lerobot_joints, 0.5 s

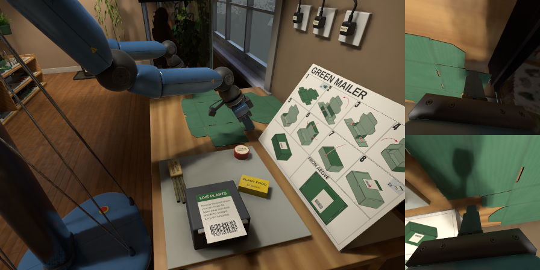R joints -1 24 57 -12 -53 25, 675 -247 794, 47 -16 -87, 33 95 0, 0. L joints -1 22 62 7 -63 -20, 643 180 792, 36 -12 -93, 32 95 0, 0. Torso joints 725. Base. Camera 180 -774 1239, 40 72 -56, 86 -50 -3
{"right_j1.pos": -0.6, "right_j2.pos": 24.1, "right_j3.pos": 57.0, "right_j4.pos": -12.1, "right_j5.pos": -53.2, "right_j6.pos": 24.5, "right_grip.pos": 0, "left_j1.pos": -1.0, "left_j2.pos": 22.4, "left_j3.pos": 61.9, "left_j4.pos": 7.2, "left_j5.pos": -63.3, "left_j6.pos": -19.7, "left_grip.pos": 0, "t1.pos": 724.7, "forward.pos": 0.0, "left.pos": 0.0, "turn_left.pos": 0.0}

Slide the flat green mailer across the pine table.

{"right_j1.pos": -2.8, "right_j2.pos": 22.0, "right_j3.pos": 56.8, "right_j4.pos": -13.8, "right_j5.pos": -51.5, "right_j6.pos": 28.2, "right_grip.pos": 0, "left_j1.pos": -2.8, "left_j2.pos": 23.7, "left_j3.pos": 56.4, "left_j4.pos": 6.9, "left_j5.pos": -59.2, "left_j6.pos": -18.7, "left_grip.pos": 0, "t1.pos": 724.6, "forward.pos": 0.1, "left.pos": 0.1, "turn_left.pos": 0.0}
